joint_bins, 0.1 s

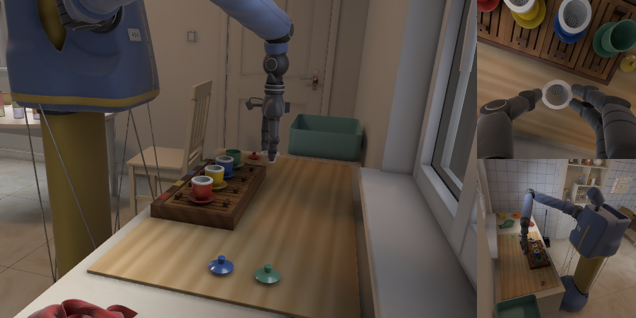R joints 103 42 -114 117 -72 1 62, 673 -216 153, 1 0 -100, -19 98 0, 50, tips 0 -37 177, 15 36 178, -15 34 178. Torso joints 754. Base. Camera 761 -1348 475, -16 94 -30, 98 18 4

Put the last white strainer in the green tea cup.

134 123 121 138 134 128 141 58 128 128 128 128 128 128 128 128 128 128 128 128 128
